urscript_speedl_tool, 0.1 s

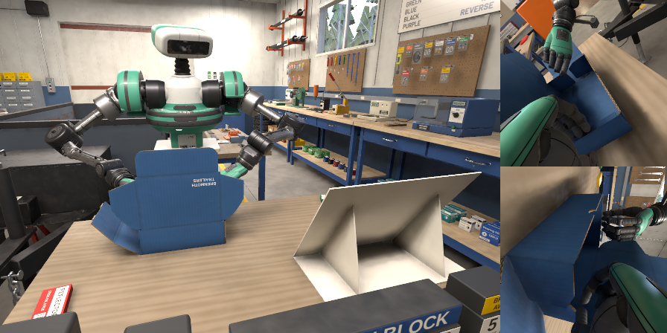R -305 374 708, 20 59 -78, 98 -7 20, 1, tips 19 34 107, 20 55 108, 7 45 63, -10 43 56, -22 41 51. L -78 360 803, -2 100 0, 96 2 28, 28, tips 15 -25 124, 21 -67 124, 4 -68 125, -12 -70 121, -27 -72 109. Base. Camera 1252, 0 29 96, 100 0 0

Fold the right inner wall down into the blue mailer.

speedl(in_tool([-0.031, -0.015, -0.078, -0.03, 0.71, 0.14]), a=5) # right
rq_move(198) # right
set_thumb([-0.011, -0.043, -0.009]) # right
set_index([-0.012, 0.044, 0.000]) # right
set_middle([0.000, 0.000, 0.000]) # right
set_ring([-0.010, 0.007, 0.034]) # right
set_little([-0.011, 0.008, -0.008]) # right
speedl(in_tool([0.000, 0.000, 0.000, 0.00, 0.00, 0.00]), a=5) # left
rq_move(174) # left
set_thumb([0.000, 0.000, 0.000]) # left
set_index([-0.007, -0.014, 0.004]) # left
set_middle([0.000, 0.000, 0.000]) # left
set_ring([0.000, 0.000, 0.000]) # left
set_little([0.000, 0.000, 0.000]) # left
set_base([0.000, 0.000, 0.00])
